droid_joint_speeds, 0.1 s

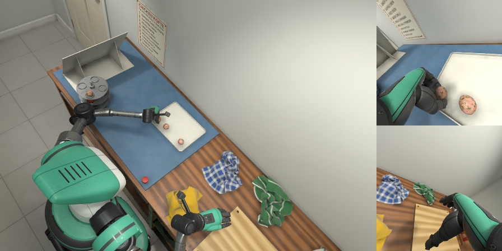R joints 106 98 -49 134 -101 98 -127, 378 -387 304, 21 -11 -97, 88 -41 24, 96, tips 15 -12 123, 21 106 124, 4 106 125, -13 107 122, -28 104 102. L joints 75 49 -64 102 37 -93 99, 604 239 42, 17 -14 -98, -64 -77 0, 19, tips 15 -22 124, 15 -69 126, 7 -44 68, -10 -41 60, -21 -40 55. Torso joints 205. Base. Camera 67 -382 1354, 42 31 -85, 74 -66 13

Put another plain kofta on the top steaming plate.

[0.01, -0.01, 0.01, 0.01, 0.01, 0.02, 0.01, 0.00, 0.000, 0.000, 0.000, 0.000, 0.000, 0.000, 0.000, 0.000, 0.000, 0.000, 0.000, 0.000, 0.000, 0.000, 0.000, 0.22, 0.50, 0.05, 0.32, 0.35, 0.13, -0.26, 0.96, -0.009, 0.011, 0.006, 0.000, 0.000, 0.000, 0.000, 0.000, 0.000, 0.001, -0.010, -0.015, 0.000, 0.000, 0.000, -0.001, 0.000, 0.000, 0.00]
